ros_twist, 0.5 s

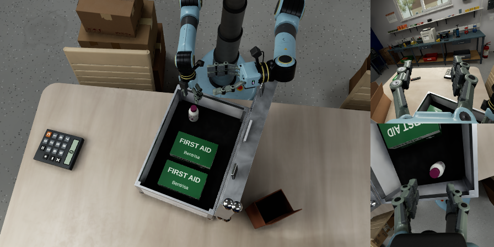R 542 -161 274, 21 14 -97, -42 -88 -22, 56. L 693 -82 714, 28 -96 -2, -92 -26 -28, 75. Camera 1193 -89 1637, -36 -6 -93, -11 99 -2

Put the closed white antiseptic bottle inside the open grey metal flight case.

right_twist: {linear: {x: -0.014, y: -0.009, z: 0.056}, angular: {x: 0.14, y: -0.18, z: -0.01}}
right_gripper: {position: 0.056}
left_twist: {linear: {x: 0.000, y: 0.000, z: 0.000}, angular: {x: 0.00, y: 0.00, z: 0.00}}
left_gripper: {position: 0.075}
